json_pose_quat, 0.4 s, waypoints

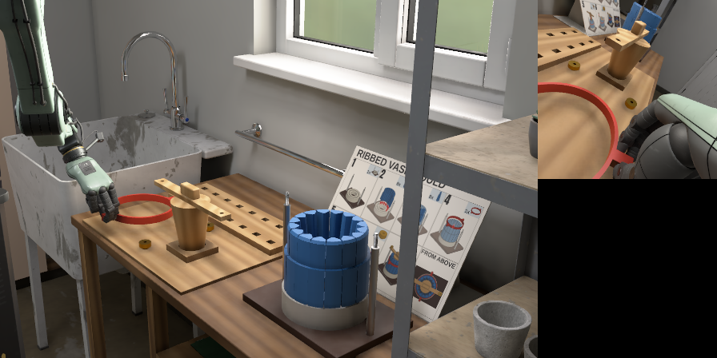R 437 229 56, 13 -3 -99, -25 -97 0, 9, tips 20 40 148, 31 69 149, 11 69 149, -13 52 68. Camera -701 -1155 814, 75 56 -35, 59 -80 0
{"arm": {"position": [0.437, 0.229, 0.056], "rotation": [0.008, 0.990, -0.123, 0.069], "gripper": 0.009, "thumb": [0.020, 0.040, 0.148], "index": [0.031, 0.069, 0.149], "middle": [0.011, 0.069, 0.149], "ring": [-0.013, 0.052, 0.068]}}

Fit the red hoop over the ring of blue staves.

{"arm": {"position": [0.468, 0.198, 0.185], "rotation": [-0.024, 0.989, 0.041, 0.143], "gripper": 0.000, "thumb": [0.024, 0.078, 0.131], "index": [0.027, 0.050, 0.141], "middle": [0.007, 0.051, 0.140]}}
